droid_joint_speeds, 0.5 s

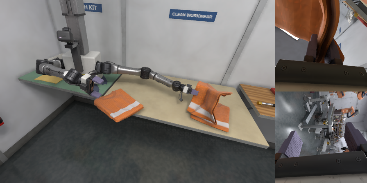R joints 112 -16 -97 51 144 -20 -121, 564 345 1127, 23 94 -24, 5 23 97, 94. L joints 118 103 -115 48 -28 -8 -45, 245 1037 947, 48 88 0, -81 45 -39, 19. Torso joints 147. Base. Camera 1180 589 1555, -82 -3 -57, -8 100 5

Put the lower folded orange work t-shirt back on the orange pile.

[0.00, 0.00, 0.00, 0.00, 0.00, 0.00, 0.00, 0.00, -0.57, -0.04, 0.42, 0.10, 0.32, -0.09, -0.28, 1.00, 0.000, 0.000, 0.000, 0.000]
